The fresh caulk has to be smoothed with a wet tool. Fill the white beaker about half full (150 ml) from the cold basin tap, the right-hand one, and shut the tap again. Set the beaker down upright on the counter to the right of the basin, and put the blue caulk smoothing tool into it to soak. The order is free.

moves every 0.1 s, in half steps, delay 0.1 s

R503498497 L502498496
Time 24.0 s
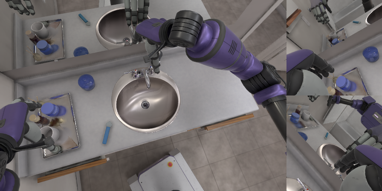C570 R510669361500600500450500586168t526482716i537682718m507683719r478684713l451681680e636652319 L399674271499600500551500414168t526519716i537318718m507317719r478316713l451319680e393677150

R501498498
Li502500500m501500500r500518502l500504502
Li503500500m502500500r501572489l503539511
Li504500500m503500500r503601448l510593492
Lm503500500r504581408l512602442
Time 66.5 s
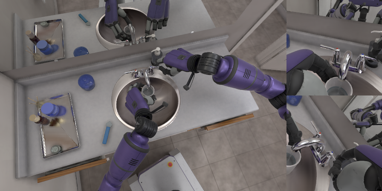C570 R551728365504600505430499571000t557637665i548688714m510571612r483565602l462565595e690680308 L515743337541577549577500436073t527469718i541370720m511370719r482425598l461427589e458729176

R504502491
Ri502488504
Ri502490503
R503500493i502491503
R504492495i502492503
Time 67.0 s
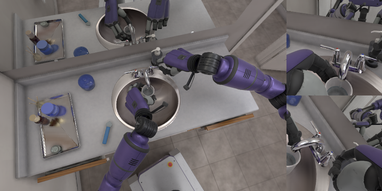C570 R551728365504600505430499572000t557637665i549687714m510571612r483565602l462565595e690680308 L515743337541577549577500436073t527469718i541370720m511370719r482425598l461427589e458729176

R505480498
R504466500i501493502
R502450496i501493502
R501444492
R507450483i501497501
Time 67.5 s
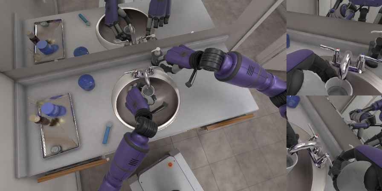C570 R552719365505600505429500571000t557637665i551681717m510571612r483565602l462565595e689677309 L515743337541577549577500436073t527469718i541370720m511370719r482425598l461427589e458729176

R513462475i500506498
R522478463i500511496e506492502
R525492456i499510496
R522506457
R518518466i500502499
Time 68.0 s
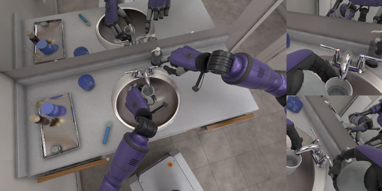C570 R557715357504600506429498570000t557637665i550691712m510571612r483565602l462565595e695675308 L515743337541577549577500436073t527469718i541370720m511370719r482425598l461427589e458729176

R512532481
R506540492
R501540503
R499530513
R498518521
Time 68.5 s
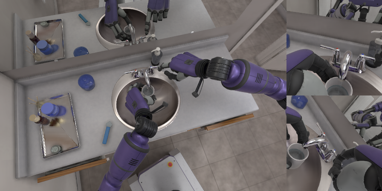C570 R558724356505600505429500570000t557637665i551692712m510571612r483565602l462565595e697678306 L515743337541577549577500436073t527469718i541370720m511370719r482425598l461427589e458729176

R496508526
R496502531 Lt501484498
R495496533i498505499
R493496532
R493496527i497510497
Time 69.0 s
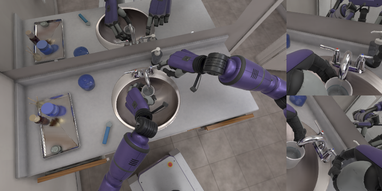C570 R556726362505600504427501569000t557637665i552685715m510571612r483565602l462565595e695678307 L515743337541577549577500436074t526469718i541370720m511370719r482425598l461427589e458729176

R494496519 Lt501482497i500509498m500509498
R497496514i497510496
hold
R500496506i497512495
R504494500i497515495
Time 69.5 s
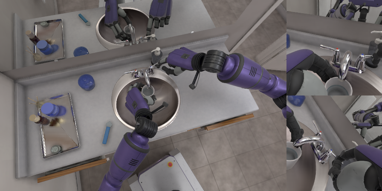C570 R556726364505600505427500568000t557637665i551684715m510571612r483565602l462565595e694679307 L515743337541577549577500436073t526470718i542370719m511370719r482425598l461427589e458729176

R511492494i497517494
R518484488i497516493
R524472484i498513494
R533454483i499510495e514482502
R541442484
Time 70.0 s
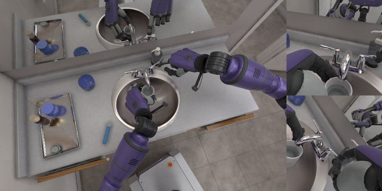C570 R561721361505600505428500570000t557637665i548702708m510571612r483565602l462565595e699676306 L515743337541577549577500436073t526470718i542370719m511370719r482425598l461427589e458729176

R547438487i501495502
R548434489i502490504
R545434490i502491504
R540442493
R528460494
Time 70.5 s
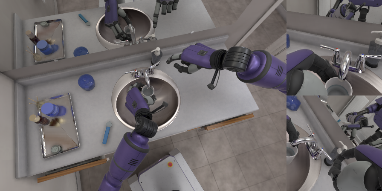C570 R572706359504600506429498570000t557637665i550693712m510571612r483565602l462565595e709668305 L515743337541577549577500436073t526470718i542370719m511370719r482425598l461427589e458729176

R519474497
R510488498
hold
hold
R502496496 L502496496
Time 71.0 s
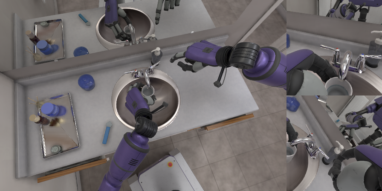C570 R574703359505600505429500570000t557637665i550693712m510571612r483565602l462565595e710667305 L515743337541577549577500436073t526470718i542370719m511370719r482425598l461427589e458729176

R505494498 L503496493
R513492501 L503496486
R526488504 L507496477
R538484507 L509496469e493502491
R549478512 L513496458e491504485
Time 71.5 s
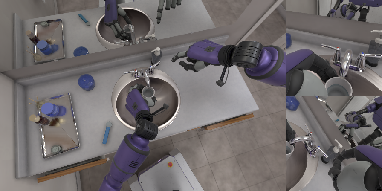C570 R579701360505600505429500570000t557637665i550693712m510571612r483565602l462565595e713665303 L516743333541577549577500436073t526470718i542370719m511370719r482425598l461427589e457730174

R559474514 L514494451
R567474517 L516492450498502499500
R569472516 L519488454
R569472517 L522476463497504501500
R569472517 L525464471
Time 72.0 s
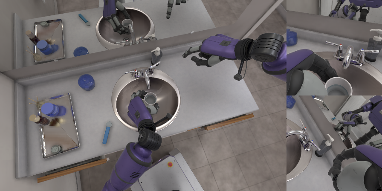C570 R595694364504600505428499570000t557637665i550693712m510571612r483565602l462565595e727658296 L520741322541577550577501436073t526470718i542370719m511370719r482425598l461427589e457734168

R570472518 L528448484497504501500e501482529
R571472516 L532438490e505476541
R567472517 L534432497497504501500e509474547
R563476515 L538436498e513474547
R553480513 L547444502498504499500
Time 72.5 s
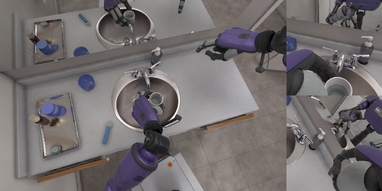C570 R613688369504600505428499570000t557637665i550693712m510571612r483565602l462565595e739650288 L528726319541577548576500435073t526470718i542370719m511370719r482425598l461427589e460730176

R544482509500502500500 L557454504500506500500
R531488504 L568470509500506500500
R520492504 L575482512500504500500e534480542
L585490514500506500500e508458553
L591492516502506501500e481432566
